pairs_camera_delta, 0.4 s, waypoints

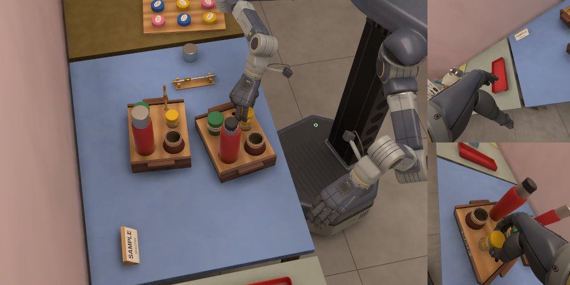R 107 -96 1895, -1 56 83, -51 71 -48, 36, tips 15 18 124, 25 69 125, 7 69 125, -10 43 56, -22 42 51. L 310 173 1560, -1 54 84, 87 -40 28, 96, tips 15 12 123, 21 -106 124, 4 -106 125, -13 -107 122, -28 -104 102. Base. Camera 1657, 1 -55 -84

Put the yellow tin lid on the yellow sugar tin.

R: position x=-1 y=+7 z=+12 grip=-15 thumb thumb_x=+2 thumb_y=+24 thumb_z=-6 index index_x=-2 index_y=-12 index_z=-3 middle middle_x=+0 middle_y=-12 middle_z=-4 ring ring_x=+0 ring_y=+0 ring_z=+0 little little_x=+1 little_y=-1 little_z=+0 | L: position x=+0 y=+0 z=+0 | base forward=+0 left=+0 turn_left=+0.0
